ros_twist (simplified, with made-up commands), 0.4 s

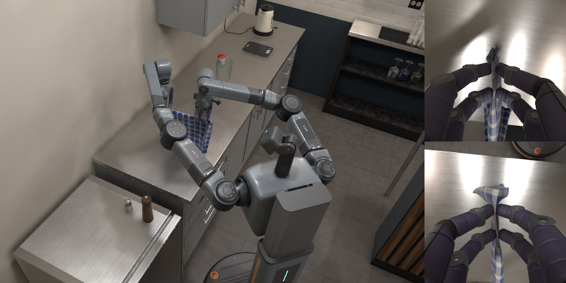R 654 132 1134, 0 0 -100, -78 62 0, 0, tips 22 -9 177, 22 10 177, -22 13 177, -22 -7 177. L 794 311 1135, 0 1 -100, 78 -62 0, 1, tips 22 7 176, 22 -13 176, -22 -10 177, -22 9 177. Camera -801 678 2449, 67 -28 -69, -33 -94 7

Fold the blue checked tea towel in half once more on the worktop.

right_twist: {linear: {x: -0.157, y: 0.125, z: -0.080}, angular: {x: 0.00, y: 0.00, z: 0.02}}
right_gripper: {position: 0.000}
right_thumb: {thumb_x: 0.000, thumb_y: 0.000, thumb_z: 0.000}
right_index: {index_x: 0.000, index_y: 0.000, index_z: 0.000}
right_middle: {middle_x: 0.000, middle_y: 0.000, middle_z: 0.000}
right_ring: {ring_x: 0.000, ring_y: 0.000, ring_z: 0.000}
left_twist: {linear: {x: -0.157, y: 0.123, z: -0.082}, angular: {x: 0.00, y: 0.01, z: 0.03}}
left_gripper: {position: 0.000}
left_thumb: {thumb_x: 0.000, thumb_y: 0.000, thumb_z: 0.000}
left_index: {index_x: 0.000, index_y: 0.000, index_z: 0.000}
left_middle: {middle_x: 0.000, middle_y: 0.000, middle_z: 0.000}
left_ring: {ring_x: 0.000, ring_y: 0.000, ring_z: 0.000}
